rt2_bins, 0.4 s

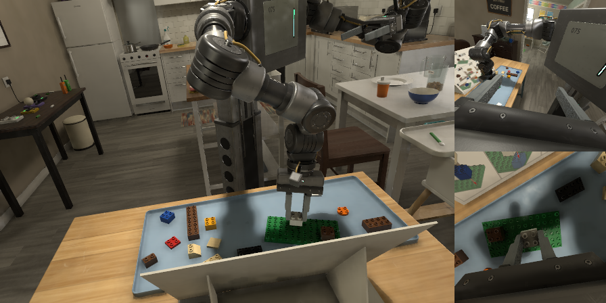R 442 -418 64, 4 -22 -98, -82 -56 9, 31. L 376 53 438, -51 -83 -22, -84 54 -6, 110. Camera 743 -934 568, -64 62 -46, 73 68 -10

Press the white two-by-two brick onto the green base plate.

0 126 118 115 128 129 119 205 128 128 128 128 128 128 0
